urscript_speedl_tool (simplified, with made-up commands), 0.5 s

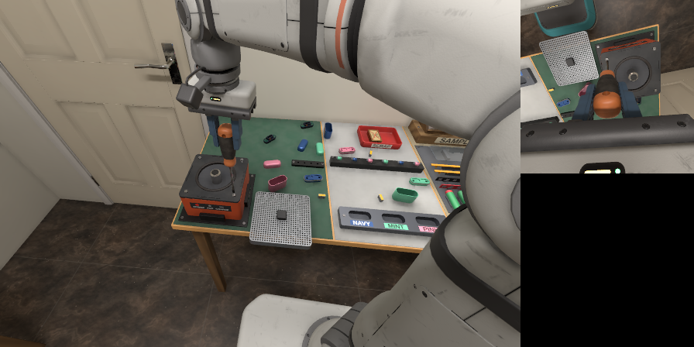R -66 305 364, 0 100 0, -97 0 23, 31. Base. Head 8 48. Camera 579, 0 74 67, 100 0 0

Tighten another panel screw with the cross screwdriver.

speedl(in_tool([0.002, 0.007, 0.000, 0.00, 0.00, -2.13]), a=5)
rq_move(205)
set_base([0.000, 0.000, 0.000])
set_head([0.00, 0.00])
